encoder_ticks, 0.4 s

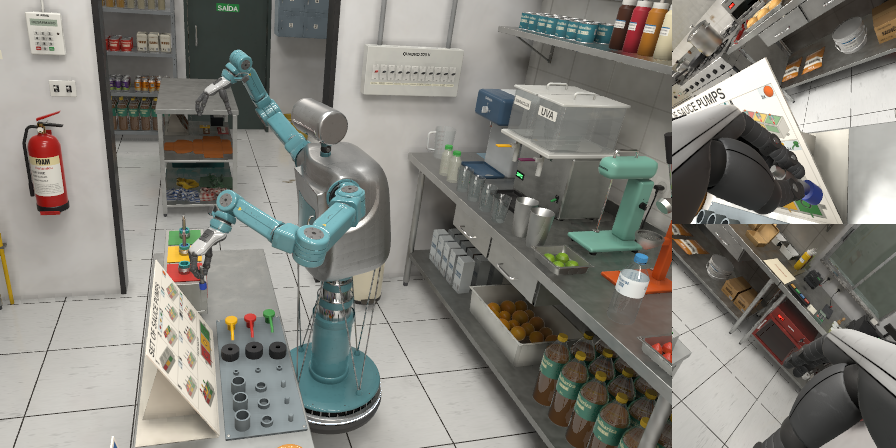R joints 148 70 -81 95 -84 110 -154, 403 -408 487, 0 0 -100, 100 0 0, 96, tips 15 -12 123, 21 106 124, 4 106 125. L joints 92 53 -74 109 51 -98 83, 557 301 195, 0 0 -100, -83 -56 0, 2, tips 14 -38 124, 24 -52 126, 6 -56 125. Torso joints 265. Base. Camera 731 1739 1039, -34 -84 -42, -94 34 8
3732,2843,1128,3129,1093,3298,301,96,15,-12,123,21,106,124,4,106,125,3092,2649,1208,3286,2634,933,2989,2,14,-38,124,24,-52,126,6,-56,125,265,0,0,2048

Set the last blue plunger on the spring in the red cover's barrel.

3732,2844,1128,3129,1093,3298,301,96,15,-12,123,21,106,124,4,106,125,3140,2452,1184,3190,2634,857,3063,0,17,-52,120,22,-45,124,6,-50,122,266,0,0,2048
